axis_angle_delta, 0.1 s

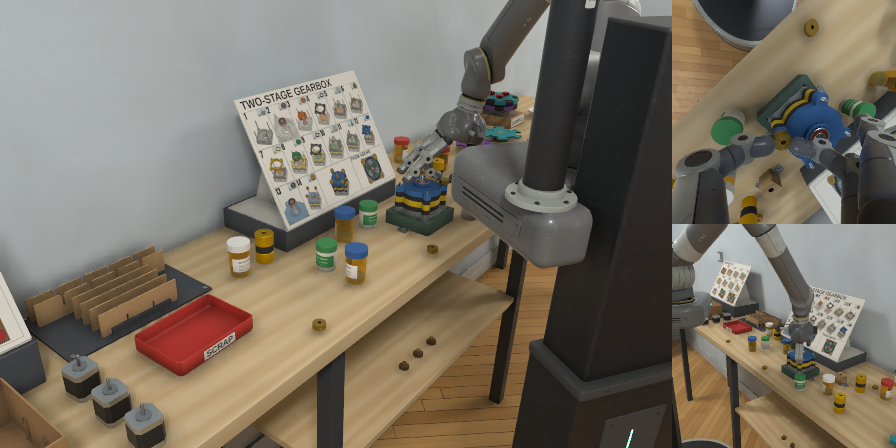R 541 -42 108, 4 24 -97, 19 95 24, 17, tips 0 -23 158, 30 99 175, 0 18 160, -30 99 175. Base. Camera -662 644 647, 85 -29 -44, -32 -95 1

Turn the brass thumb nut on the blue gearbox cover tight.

position: 0.0 0.0 0.0; rotation: 0.00 0.00 -1.00 25.0; gripper: 0.2; thumb: 0.0 0.5 -0.3; index: 0.0 0.0 0.0; middle: 0.0 -0.8 -0.3; ring: 0.0 0.0 0.0
base: 0.0 0.0 0.0
